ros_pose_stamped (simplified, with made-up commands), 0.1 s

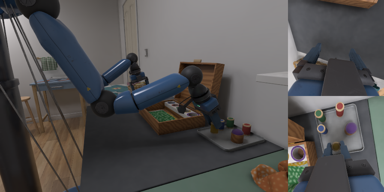R 623 -429 65, 49 -9 -87, -18 -98 0, 29. L 581 130 105, 24 -5 -97, -95 17 -24, 94. Base. Camera 107 -834 332, 44 87 -24, 89 -46 -4
right_pose: {position: {x: 0.6226, y: -0.4291, z: 0.0646}, orientation: {x: 0.962, y: -0.086, z: 0.258, w: 0.023}}
right_gripper: {position: 0.0290}
left_pose: {position: {x: 0.5814, y: 0.1299, z: 0.1052}, orientation: {x: -0.636, y: 0.762, z: -0.096, w: 0.078}}
left_gripper: {position: 0.0940}
base: {forward: 0.0000, left: 0.0000, turn_left: 0.000}

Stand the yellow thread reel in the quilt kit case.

right_pose: {position: {x: 0.6225, y: -0.4268, z: 0.0803}, orientation: {x: 0.962, y: -0.086, z: 0.258, w: 0.023}}
right_gripper: {position: 0.0261}
